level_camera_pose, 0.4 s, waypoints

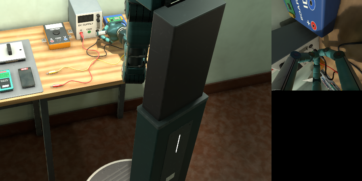R -70 1263 1662, -65 57 51, -22 49 -84, 0, tips 0 -1 143, 10 6 149, -10 6 149. Base. Camera 1311, 5 70 71, 100 -8 0
R482816666435557551478549416000t500500500i500500500m500500500 B500500500

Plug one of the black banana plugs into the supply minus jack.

R482816668435557550478549416012t500506495i475486481m526485479 B501500500
